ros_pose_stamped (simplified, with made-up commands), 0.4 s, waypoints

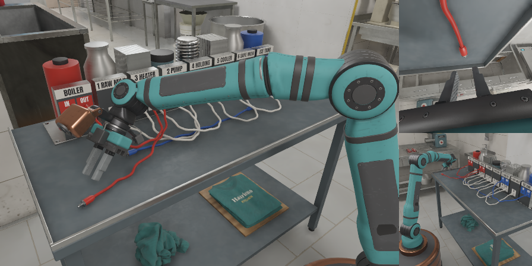R 349 765 82, -47 53 -71, -75 -66 0, 28. Camera -304 639 568, 84 -20 -51, -23 -97 2
pose: {position: {x: 0.3494, y: 0.7647, z: 0.0822}, orientation: {x: -0.842, y: 0.382, z: 0.347, w: 0.157}}
gripper: {position: 0.0280}

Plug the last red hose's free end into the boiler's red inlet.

pose: {position: {x: 0.3328, y: 0.7819, z: 0.0198}, orientation: {x: -0.837, y: 0.388, z: 0.351, w: 0.160}}
